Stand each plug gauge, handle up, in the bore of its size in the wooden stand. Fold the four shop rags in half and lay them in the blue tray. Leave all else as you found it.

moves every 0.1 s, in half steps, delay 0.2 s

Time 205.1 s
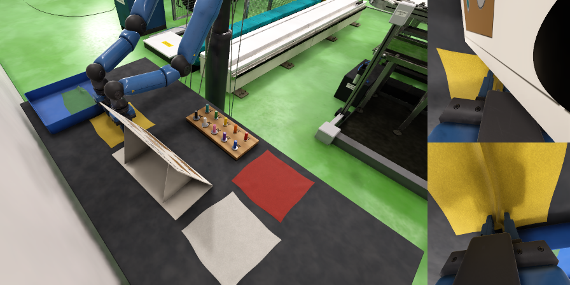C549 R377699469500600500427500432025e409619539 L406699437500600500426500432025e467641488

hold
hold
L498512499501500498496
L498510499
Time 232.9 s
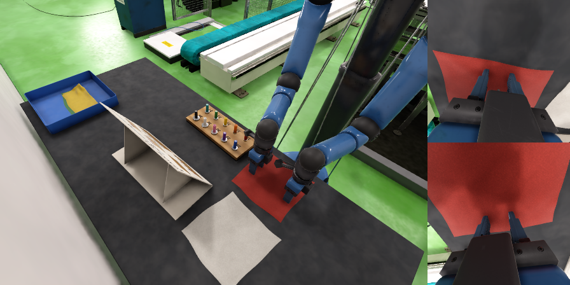C549 R551699387500600500427500431043e585642459 L580699356500600500427500431043e646650400

hold
hold
R498508499500500500490 L502510501500500500490
hold
L502508501
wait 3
R500508500500500500490 L498510499500500500490
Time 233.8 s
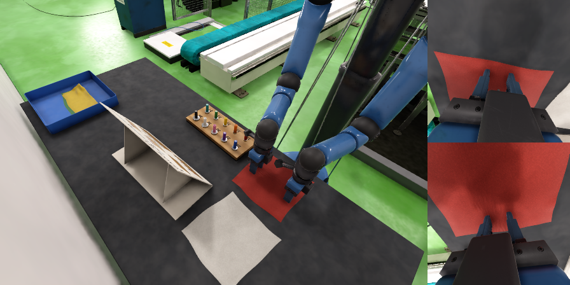C549 R551699387500600500427500431035e585642459 L581699356500600500427500431034e646650400

hold
R498508499500500500497 L499508497
hold
R499508497500500500490 L499508497502500501490
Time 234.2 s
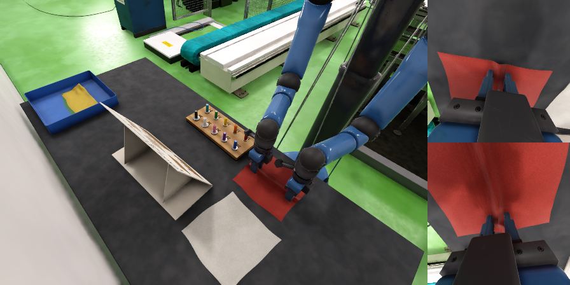C549 R551699387500600500427500431026e586642459 L581699356500600499427500431026e646650400

L499508497500500500490
R498508499500500500497 L499508497500500500495
hold
hold
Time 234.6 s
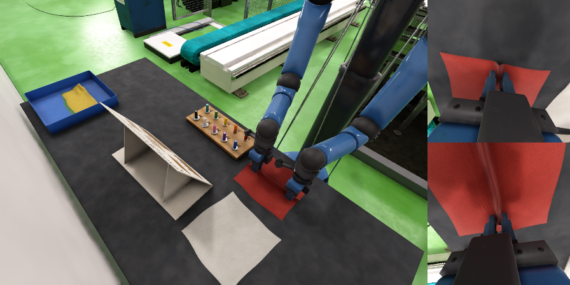C549 R551699387500600500427500431016e586642459 L581699356500600500427500431016e646650400

R498506499 L500510500
R498506499500500500493 L500508500500500500494
R499508497500500500493 L501508498500500500494
hold
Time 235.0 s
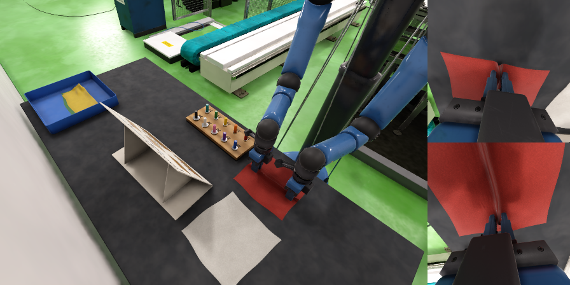C549 R551699387500600500427500431014e586642459 L581699356500600500427500431013e646650400

hold
R498506499
hold
R498508499
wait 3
L499510497
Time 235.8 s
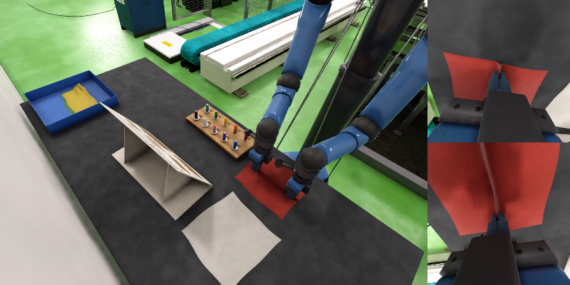C549 R551699387500600500427500431005e586642459 L581699356500600500427500431005e647650400

hold
L501508498
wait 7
L499510497
hold
L501508498
hold
hold
hold
hold
hold
hold
L499510497
hold
L501508498
hold
hold
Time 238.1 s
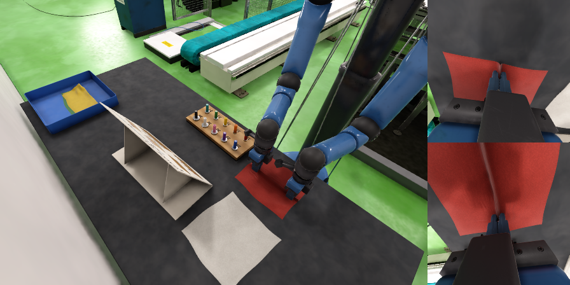C549 R551699387500600500427500431005e586642459 L581699356500600499427499431005e646650400

hold
hold
hold
L499510497
hold
L501508498
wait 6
L499510497
hold
L501508498
hold
hold
hold
R498504499 L499506497
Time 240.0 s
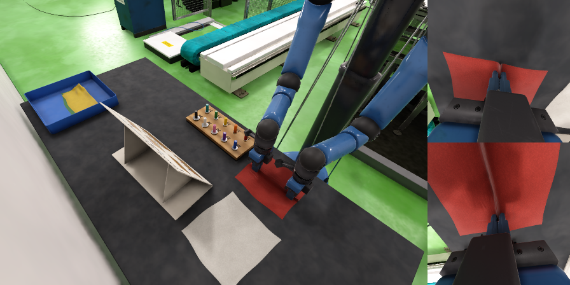C549 R551699387500600500427500431005e586642459 L581699356500600500427499431005e647650400

R498500499 L499502497
R498492499497500501500 L501492498499500502500
R500482500497500503495 L500482500497500503495
R502472501497500503500 L500472500497500503500
R502464501496500505500 L500464500496500505500
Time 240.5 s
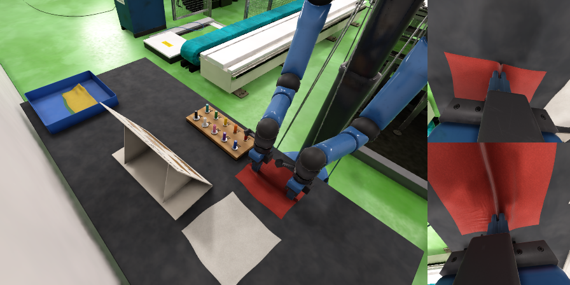C549 R551698387499600499427499431004e586642460 L580698356499600499427499431004e647650400

R498458499493500508500 L500456500493500508500
R496452499490500509500 L498452499490500509500
R497446497489500513500 L497446497487500512500
R497444497486500516500 L495444496486500514500
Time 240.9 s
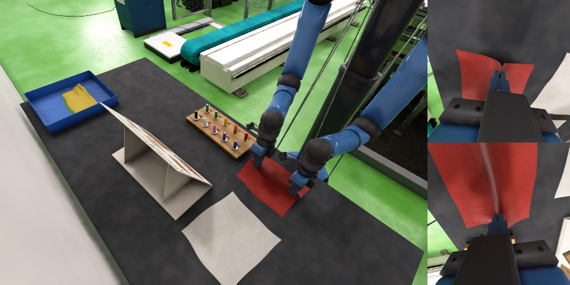C549 R551690387495600495428493431002e587644461 L580690356495600496428493431002e648650401

R495442496486500516500 L494442498486500516500
R492442497486500516500 L492442497486500516500
R490442499486500516500 L491442497486500516500
R488442498486500514500 L488442498486500514500
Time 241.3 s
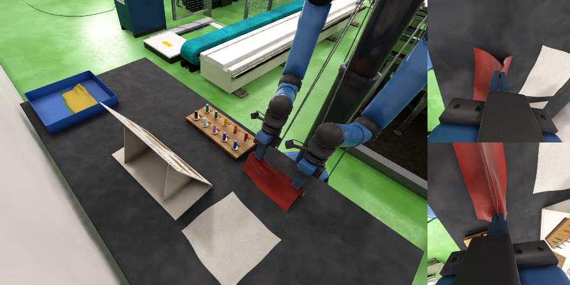C549 R549676386483597484429476433002e590646464 L579676355483597484429476433002e651651403

R484442498486500514500 L485442499486500514500
R483444500486500514500 L483444500486500514500
R485446501488500515500 L483446500487500512500
R485450499489500513500 L485448499487500512500
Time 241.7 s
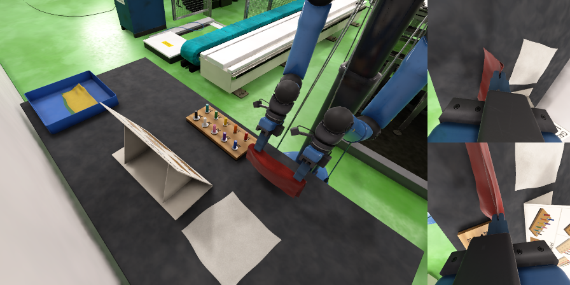C549 R546663386472592473433461437002e591647466 L576663354472592474433462436002e651652404

R487456500490500511500 L488456498490500511500
R489462500490500509500 L490462499492500510500
R490470499494500506500 L492470499493500508500
R492476499496500505500 L492476499494500504500
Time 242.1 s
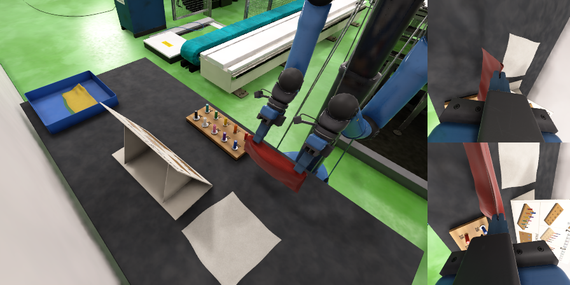C549 R544653386464587466437450440002e591647466 L573653354464587466437451440002e649651404

R496484501496500505500 L494484500497500503500
R498490499 L497490501
L499496502499500502500
R500498500
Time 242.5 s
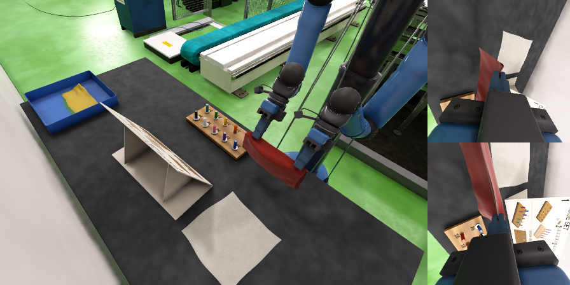C549 R542648386461584463439446442002e591647466 L572648354461584463439447442002e648651404

hold
hold
hold
B502496500
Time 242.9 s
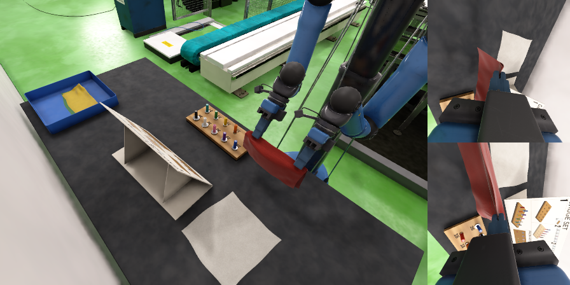C549 R542648385461584463439446442002e591646466 L571648354460584463439446442002e648651404

B504490500
B506484500
B508479500
B510474499
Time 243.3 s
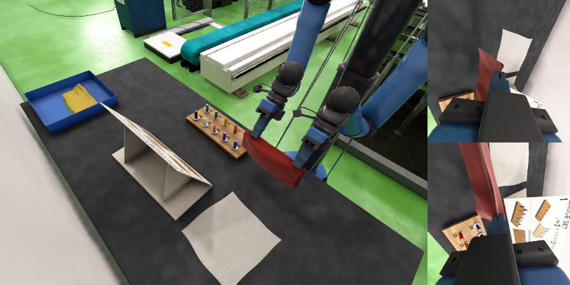C549 R540647387461584463439446442002e589646467 L570648355460584463439446442002e646651405

B512469499
B513464500
B515460500
B517456499
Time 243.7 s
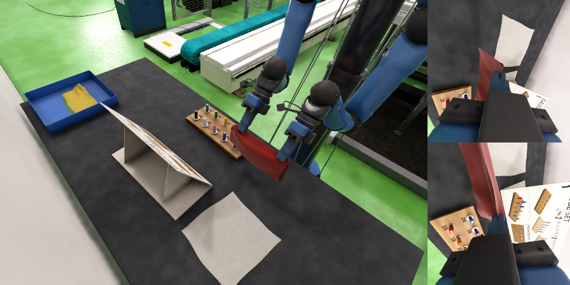C549 R530648393461584463439446442002e578646473 L559648362460584463439446442002e635651411

B519451499
B520447500
B521444500
B522442499
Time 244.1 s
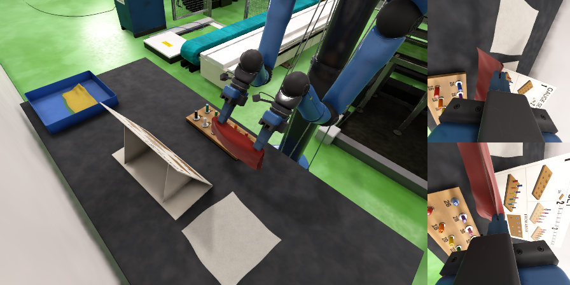C549 R509648405461584463439446442002e560646484 L538648374460584463439446442002e617651422

B523440499
B524437499
B524435499
B525434499
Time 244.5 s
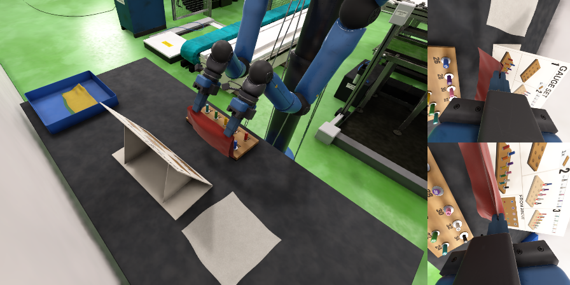C549 R485648420461584463439446442002e537646498 L514648389460584463439446442002e594651436

B526433499
B526433499
B525433499
B525433500
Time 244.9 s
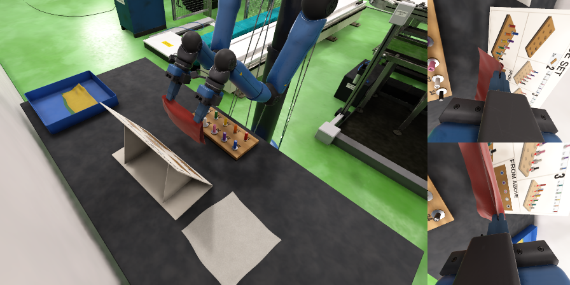C549 R457648437461584463439446443002e509646515 L486648406460584464438446443002e566651453

B525434500
B524436499
B524438499
B523440499
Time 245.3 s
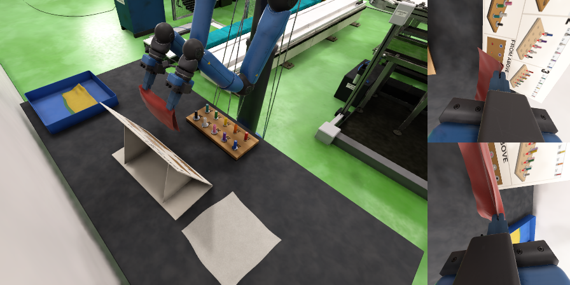C549 R433648452461584463439446443002e482646532 L462648420460584464438446443002e539651469

B522442499
B520446499
B519449499
B518453500
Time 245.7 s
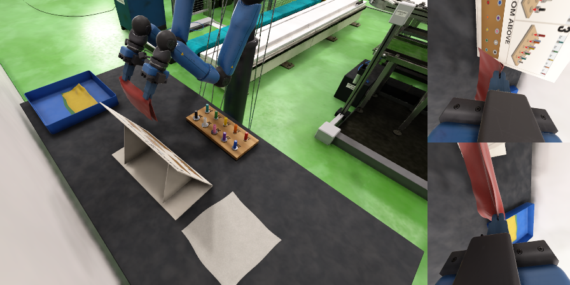C549 R405648469461584463438446443002e458647547 L434648437460584464438446443002e514651485

B516457500
B515462499
B513466499
B511471500
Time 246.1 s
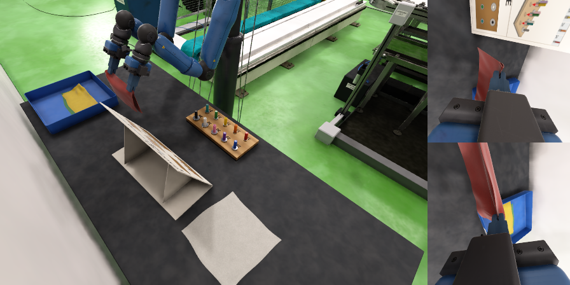C549 R388648480461584463438446443002e438646559 L417648448460584464438446443002e495651496

B509475500
B507481500
B505487500
B503492500
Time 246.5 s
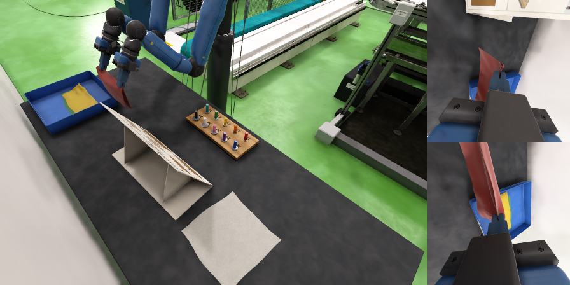C549 R375648488461584463438446443002e426647567 L404648456460584464438446443002e482651504

hold
hold
hold
hold
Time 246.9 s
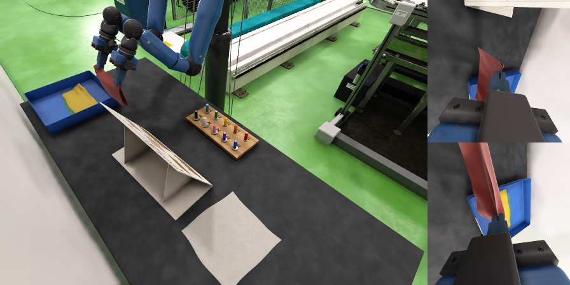C549 R372648489461584463438446443002e422647569 L401648458460584464438446443002e479651506

hold
hold
hold
hold
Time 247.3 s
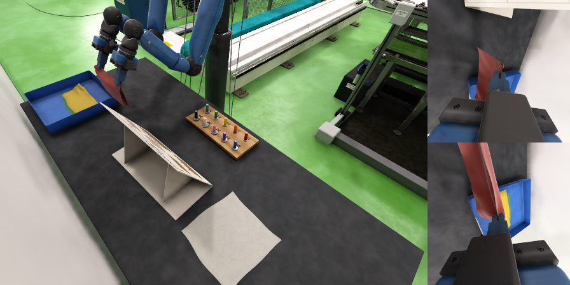C549 R373648489460584463438446443002e423646569 L402648458460584464438446443002e479651506

hold
hold
hold
hold
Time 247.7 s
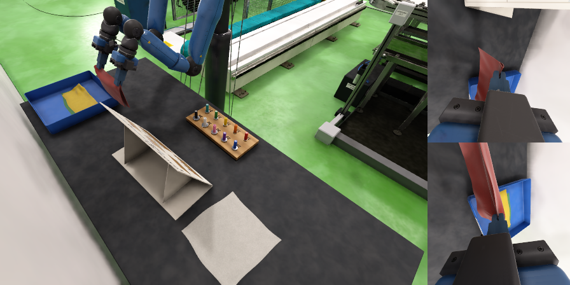C549 R373648489460584463438446443002e422646569 L402648458460584464438446443002e479651506

hold
hold
R496500501 L495500502
R488500504 L488500504
R476500506 L476500506
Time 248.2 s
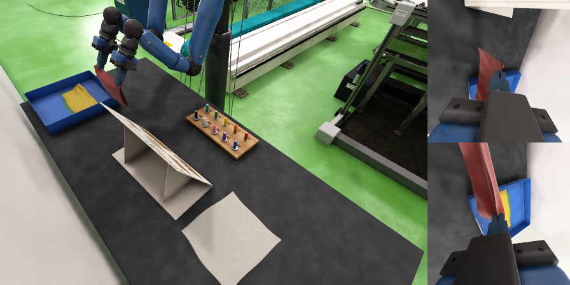C549 R373648489461584463438446443002e423646569 L402648458460584464438446443002e479651506

R463502508499500502500 L465502509499500502500
R451502512 L451502512497500501500
R441502515497500501500 L442502513497500501500
R437504516497500503500 L439502516497498503500
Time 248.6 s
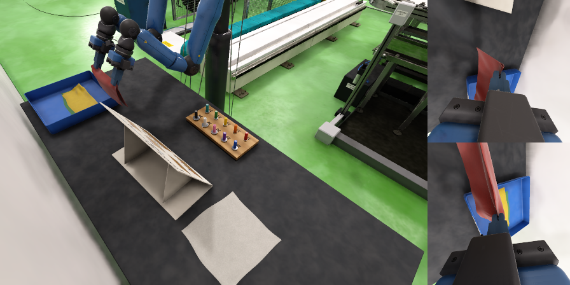C549 R368648490460584463438446443002e421646569 L397648459460584464438446443002e476650506

R435504515 L437502516
R435502515497500503500 L437502516
R437502516 L437502516499500504500
R437504516499500502500 L437504516
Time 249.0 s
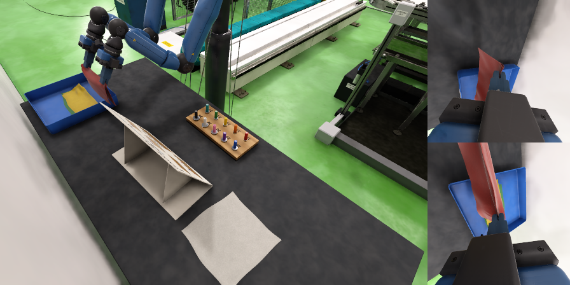C549 R354649494459583462439444443002e415645570 L383649462459583462439444443002e468647506

R435502515499498504500 L437504516497500503500
R436504513 L438502514
R437504509497500503500 L436502511497500503500
R437504503 L437504503
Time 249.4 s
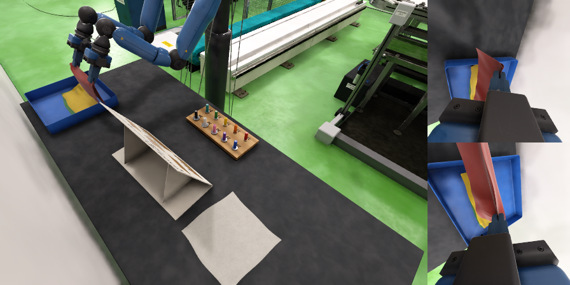C549 R341650496458582461440443444002e409644571 L371650465458582461440443444002e460643507

R437508497497500503500 L440506496499500504500
R438508489496500505500 L440508489498500506500
R440508485 L438510484496500505500
R438508482496500505500 L438510482496500505500
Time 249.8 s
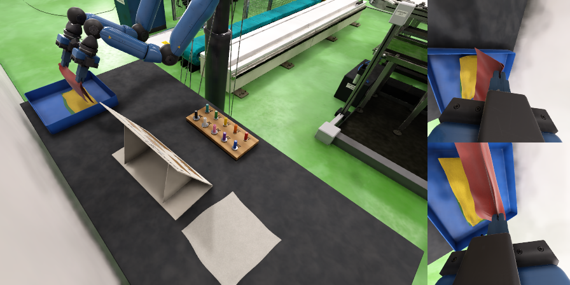C549 R325651497457580459442440445002e402640570 L355651466457580459442441445002e451637507

R437510482496500505500 L438510482496500505500
R439512480496500505500 L439510480
R441512481496500505500 L441512481497502503500
R447518483496502505500 L447518481496502505500
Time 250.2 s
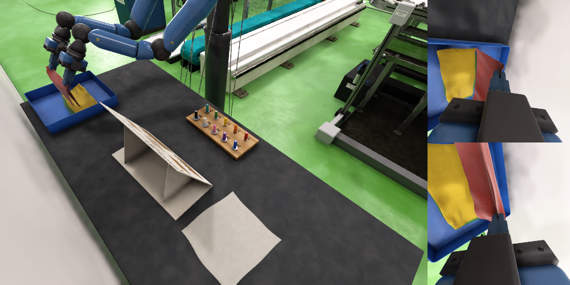C549 R311654493455578457443438446002e395635568 L341654462455578457444437446002e442629505

R455524484496502505500 L455524482495500507500
R467530486494500504500 L467530484495500507500
R479534488494500504500 L477536487496500505500
R488536492496500505500 L486536491496500505500
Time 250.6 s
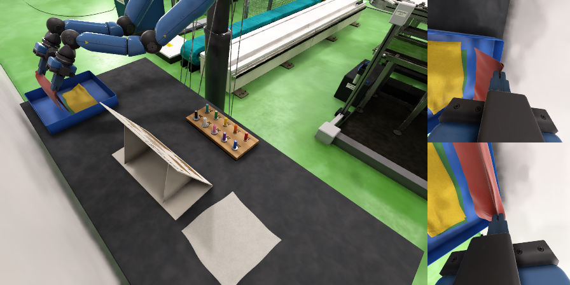C549 R299658489452576455445434448002e389629565 L329658458453576455445434448002e434620503

R494530494496500505500 L494530494496500505500
R497520497 L497520497
R500512500499500502500 L499512497
R500504500
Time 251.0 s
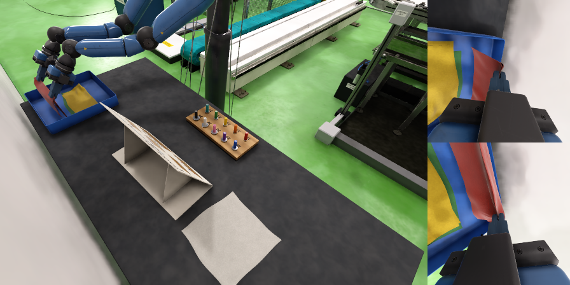C549 R295666487450572452447431450002e387628565 L325666456450572453447431450002e432617502

hold
hold
hold
hold
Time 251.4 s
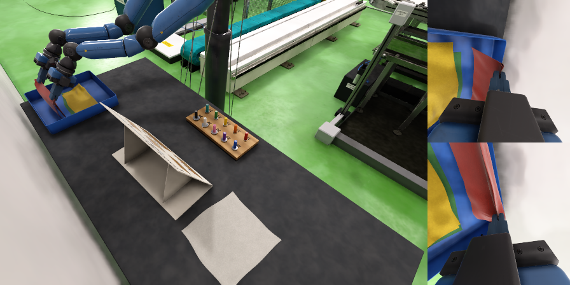C549 R295668487450572452448430451002e388628565 L324667456450572452448431450002e431616502

hold
R503502503 L503502503
R508506507 L508506507
R514512514501500498500 L514512514
R521516518 L521518518501500498500
R525520520503500499500 L524520521
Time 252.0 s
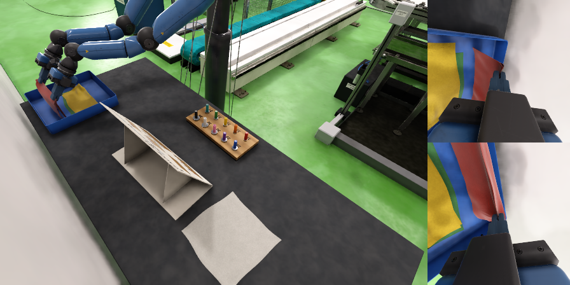C549 R296669488450572452448431450002e388629565 L326668457450572453448431450002e432617502

R525522520503500497500 L524522521501500498500
R522522521 L524522521501500496500
R522522521503500497500 L523522519503500497500
R522524521 L522524521503500497500
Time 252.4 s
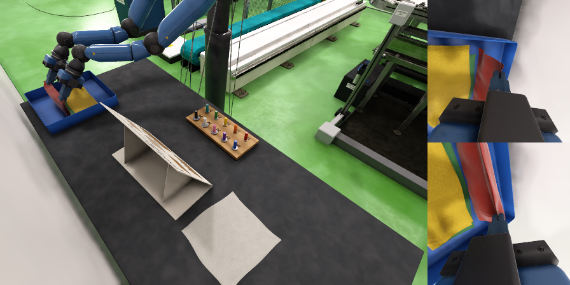C549 R301673492451574453446432449002e392634568 L330673461451573453447432450002e437624505

R522522521503500497500 L522526521503500497500
R522524521503500497500 L520524520503500497500
R522524521503500497500 L522524521503500497500
R522524521503500497500 L522524521503500497500
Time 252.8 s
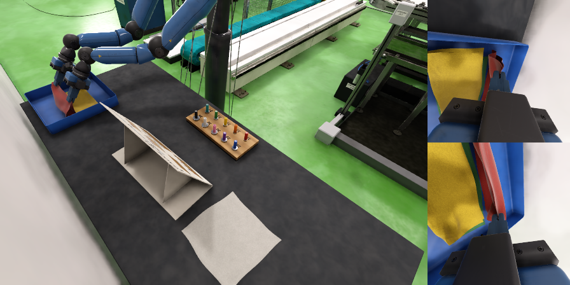C549 R305678497453576455445435448002e396638572 L335678465453576455445434448002e441629507

R522526521504500495500 L524526521504500495500
R522524521504500495500 L522524521504500495500
R522524521504500495500 L522524521504500495500
R522522521504500495500 L522522521504500495500
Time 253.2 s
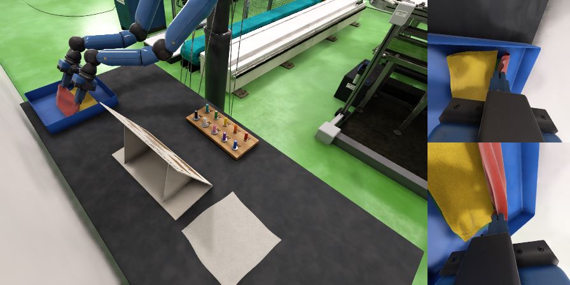C549 R310683501455578457443438446002e400641575 L340684470455578457443438447002e445633509

R524522521506500494500 L524522521506500494500
R524516521506500494500 L522516521506500494500
R521510518504500495500 L521510518504500495500
R514506514503500497500 L514506514503500497500
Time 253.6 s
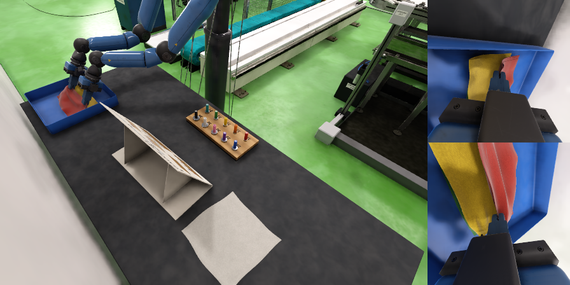C549 R316689507459582461440443444002e404644578 L346689475458582460440443444002e449636511

R508502507 L507502509
R505502504501500498500 L505502504
hold
hold
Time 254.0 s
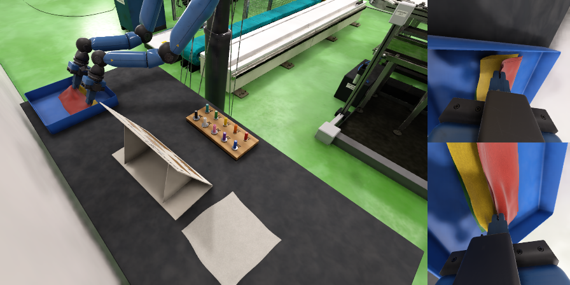C549 R319690509460584462439445443002e406645580 L348691478460583462439445443002e451637512

R500498500
L500498500
hold
L500498500
hold
L500498500
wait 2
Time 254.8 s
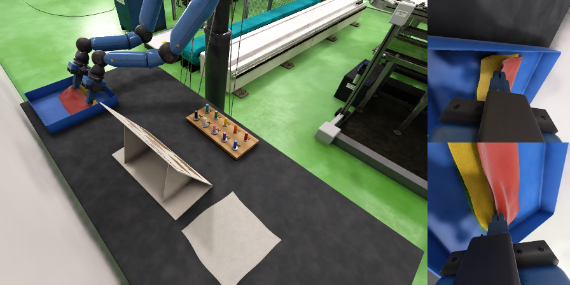C549 R319690509461584462439445443002e406645580 L348690478460583462439445443002e451638512

R500500500500500500528 L502498501500500500528
hold
hold
L500500500
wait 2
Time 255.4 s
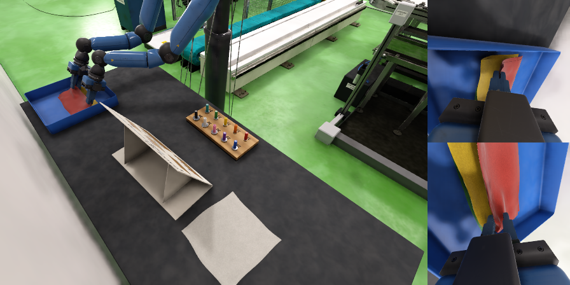C549 R319691509461584462439445443028e406645580 L348690478460583462439445443005e451638512

hold
hold
R502498501
R503494503 L503494503
R506488506 L507486505
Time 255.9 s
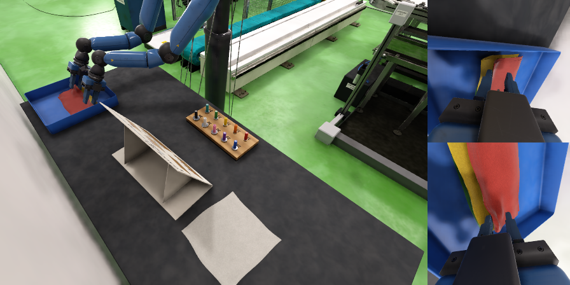C549 R319691509461584462439445443030e406645580 L348690478460583462439445443030e451638512

R509480510 L512480508
R513472511 L512472513
R518464515 L517464517
R520458520 L520460520
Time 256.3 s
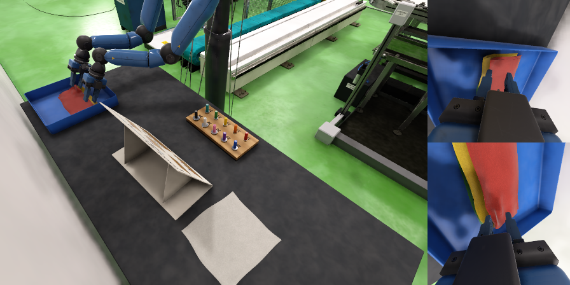C549 R320687511461584462439445443030e407646581 L350687479460583462439445443030e453639512

R522452521 L522454521
R522450521 L522452521
R520456520 L520456520
R517462517 L519462518
